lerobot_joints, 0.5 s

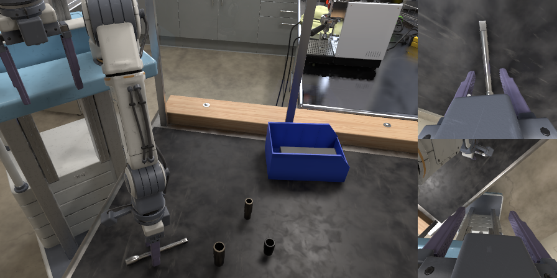R joints -29 2 110 0 68 29, 570 -27 404, 0 0 -100, 0 -100 0, 80. L joints -15 64 92 9 24 88, 721 47 15, -1 -6 -100, 99 -16 0, 44. Torso joints 888. Camera 1146 -67 705, -65 42 -64, 55 84 -1
{"right_j1.pos": -28.6, "right_j2.pos": 1.9, "right_j3.pos": 109.9, "right_j4.pos": 0.0, "right_j5.pos": 68.2, "right_j6.pos": 28.6, "right_grip.pos": 100, "left_j1.pos": -15.4, "left_j2.pos": 63.6, "left_j3.pos": 92.5, "left_j4.pos": 9.2, "left_j5.pos": 24.0, "left_j6.pos": 88.0, "left_grip.pos": 55, "t1.pos": 887.8}

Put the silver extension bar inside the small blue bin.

{"right_j1.pos": -28.6, "right_j2.pos": 1.9, "right_j3.pos": 109.9, "right_j4.pos": 0.0, "right_j5.pos": 68.2, "right_j6.pos": 28.6, "right_grip.pos": 100, "left_j1.pos": -15.4, "left_j2.pos": 63.7, "left_j3.pos": 92.4, "left_j4.pos": 9.3, "left_j5.pos": 24.0, "left_j6.pos": 87.9, "left_grip.pos": 1, "t1.pos": 887.8}
